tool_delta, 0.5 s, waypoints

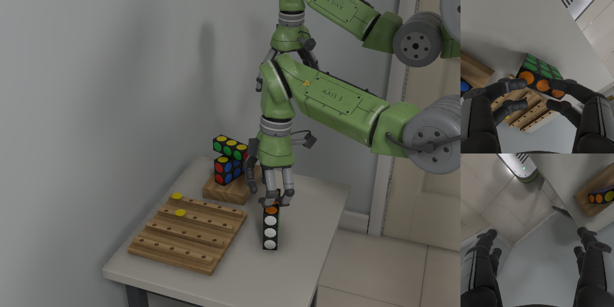R 132 552 1240, 0 100 0, -88 0 -48, 126, tips 18 -74 147, 18 74 147, -18 74 147, -18 -74 147. L 57 648 891, -11 99 -9, 34 -5 -94, 29, tips 18 23 132, 18 -22 130, -18 -22 130, -18 22 130. Base. Camera 1518, -1 52 86, 100 2 0

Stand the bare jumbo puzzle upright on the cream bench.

R500500500m500500500 L499502488499499500501t500500499i500499501m500500499r500500500 B500500500
